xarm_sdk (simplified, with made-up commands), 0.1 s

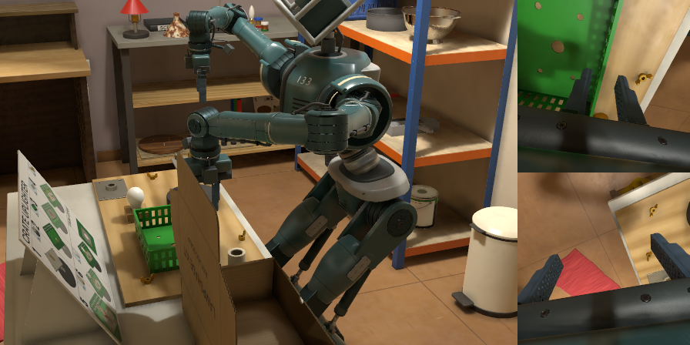R 310 -263 974, 0 0 -100, 20 98 0, 110. L 432 224 844, 0 -1 -100, -100 1 0, 30. Base. Camera 783 1568 1522, -31 -87 -39, -94 34 0
right.set_servo_cartesian([310.3, -262.6, 973.8, 179.9, 0.1, 168.6])
right.set_gripper_position(850)
left.set_servo_cartesian([432.2, 223.8, 843.8, -179.9, -0.7, -90.5])
left.set_gripper_position(231)
base.move(0.0, 0.0, 0.0)

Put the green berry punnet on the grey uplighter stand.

right.set_servo_cartesian([310.4, -262.5, 973.7, 179.9, 0.1, 168.6])
left.set_servo_cartesian([432.6, 224.2, 822.7, -179.9, -0.7, -90.5])
